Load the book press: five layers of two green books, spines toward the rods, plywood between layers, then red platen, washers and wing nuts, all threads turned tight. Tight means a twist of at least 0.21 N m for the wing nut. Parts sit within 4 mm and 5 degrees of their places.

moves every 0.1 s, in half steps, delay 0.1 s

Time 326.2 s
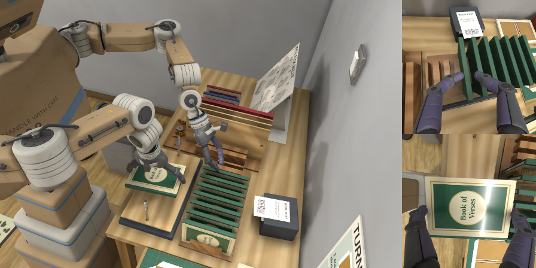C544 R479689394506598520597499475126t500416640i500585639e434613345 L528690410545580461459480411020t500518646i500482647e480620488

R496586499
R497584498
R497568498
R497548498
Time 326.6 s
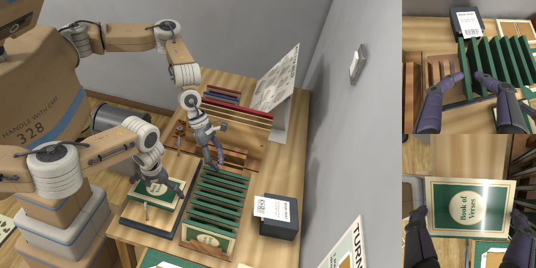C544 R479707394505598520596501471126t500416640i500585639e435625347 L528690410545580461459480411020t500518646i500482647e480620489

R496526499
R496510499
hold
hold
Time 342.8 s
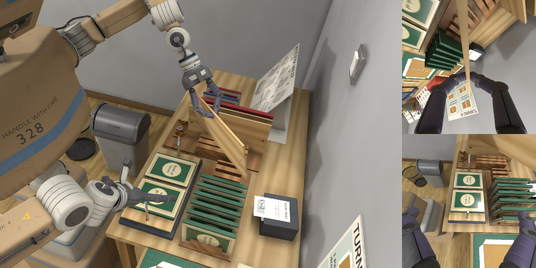C544 R470670368522571567595498470126t500403631i500596632e410626294 L519648424547577457586472543000t500506644i500491645e470594506

R477476441 L462510458508542473500e505506494
R486484466 L459522471504536465500e504514508
R494492485500500503500 L458530482502532458500
R497496498 L456538488500528452500
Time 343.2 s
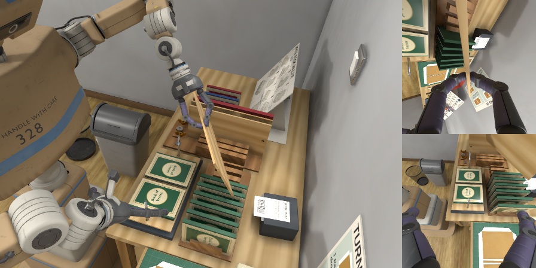C544 R467666357522570568596499470126t500403631i500596632e401623288 L512652415548570447587452515000t500506644i500491645e470595505

L455540490498526450500
L455540490497526452500
L455538490497526452500
R499498507 L458536492497524455500
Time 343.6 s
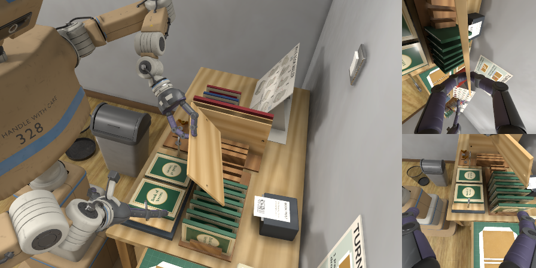C544 R467666357521571568595500470126t500403631i500596632e401623288 L503660412558552437567425500000t500506644i500491645e473605509

R502498514 L464530494498520460500
R504498521 L467526494497518465500
R507498533 L464524497496514466500
R509498543 L466524504495510468500
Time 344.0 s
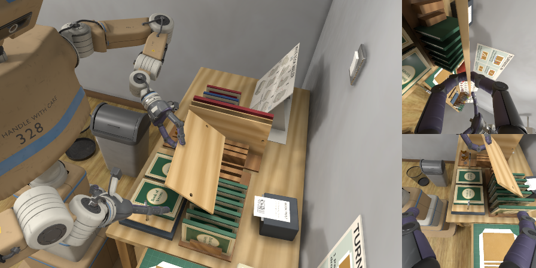C544 R468666360521571568595500470126t500403631i500596632e403623289 L495667410560536428545411492000t500507645i500491645e471628517

R513498548 L468524508495510468500e455626505
R515496558 L458532508491508463500e444630494
R518496568 L440542511488506457500e427634489
R517498569 L428552520484502452500e415620492
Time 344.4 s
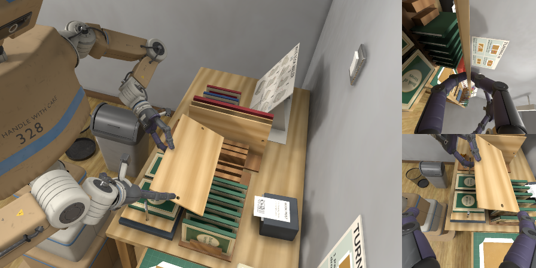C544 R471666371521571568596500471126t500403631i500596632e409623293 L487674411560521423524403492000t500507645i500491645e463654519

R514498554 L420554521484500449500
R508496535 L420550518484500452500
L430542514487500462500
R499498502 L445530508489502471500
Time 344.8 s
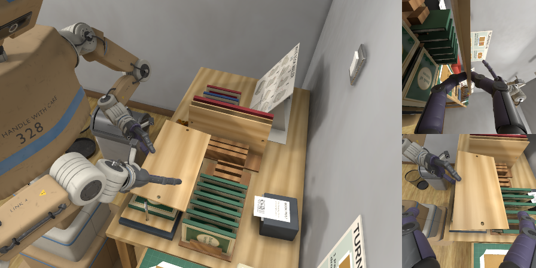C544 R474666381521571568596500471126t500403631i500596632e416623300 L472684415562494422493400501000t500507645i500491645e446674518

L463520504493502479500
L478512503496500486500
L486506502496500492500
L492500501
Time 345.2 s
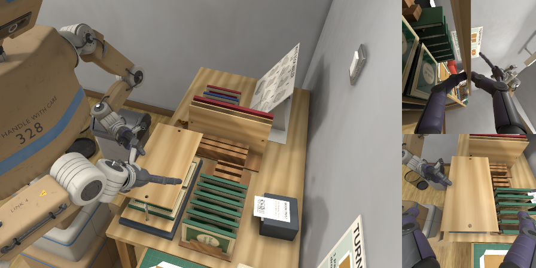C544 R474666381521571568596500470126t500403631i500596632e416624301 L465688416560483422480402506000t500507645i500491645e439679517

L496498499500500497500
hold
hold
hold
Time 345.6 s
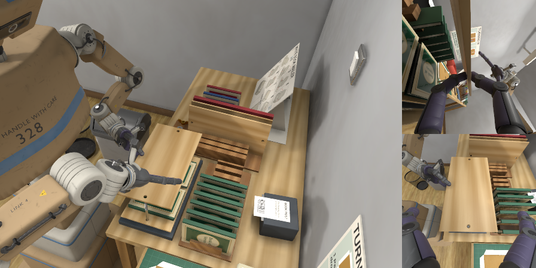C544 R474666381521571568596500470126t500403631i500596632e416624300 L464689416560482422479402506000t500507645i500491645e439680517

hold
hold
L499496502
R499498502 L499498502
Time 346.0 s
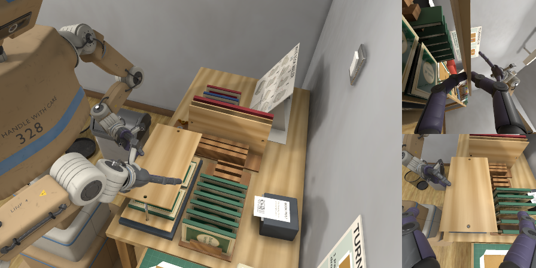C544 R474666381521571568595500470126t500403631i500596632e416624300 L464689416560482422479402506000t500507645i500491645e439680517

hold
hold
hold
L498500499
